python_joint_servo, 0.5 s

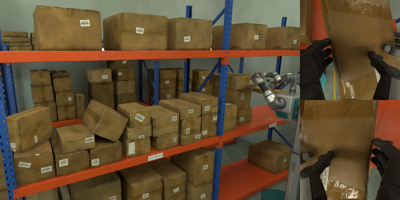R joints 115 84 -79 110 -66 81 -73, 461 -353 1492, 48 46 -75, 36 -88 -31, 83, tips 0 -44 145, 23 56 146, 0 56 146, -23 57 146. L joints 132 -3 -88 92 -90 71 14, 431 -205 1492, 60 -36 -71, -12 -92 37, 79, tips 0 49 145, 23 -47 147, 0 -48 147, -23 -47 146. Torso joints 925. Base. Camera -1204 2518 1997, 84 -49 -22, -51 -86 0
right.servo_j([1.999, 1.463, -1.382, 1.922, -1.143, 1.407, -1.274])
right.gripper.move(0.083)
right.move_thumb(0.000, -0.044, 0.145)
right.move_index(0.023, 0.056, 0.146)
right.move_middle(0.000, 0.056, 0.146)
right.move_ring(-0.023, 0.057, 0.146)
left.servo_j([2.305, -0.061, -1.533, 1.599, -1.573, 1.237, 0.243])
left.gripper.move(0.079)
left.move_thumb(0.000, 0.049, 0.145)
left.move_index(0.023, -0.047, 0.147)
left.move_middle(0.000, -0.048, 0.147)
left.move_ring(-0.023, -0.047, 0.146)
torso.move(0.925)
base.move(0.000, 0.000, 0.000)

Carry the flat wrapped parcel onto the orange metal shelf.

right.servo_j([1.780, 1.456, -1.493, 1.962, -1.282, 1.114, -1.348])
right.gripper.move(0.067)
right.move_thumb(0.000, -0.035, 0.144)
right.move_index(0.023, 0.041, 0.146)
right.move_middle(0.000, 0.041, 0.146)
right.move_ring(-0.023, 0.042, 0.147)
left.servo_j([2.144, -0.051, -1.703, 1.662, -1.780, 1.068, 0.317])
left.gripper.move(0.064)
left.move_thumb(0.000, 0.050, 0.145)
left.move_index(0.023, -0.034, 0.147)
left.move_middle(0.000, -0.035, 0.146)
left.move_ring(-0.023, -0.035, 0.147)
torso.move(0.926)
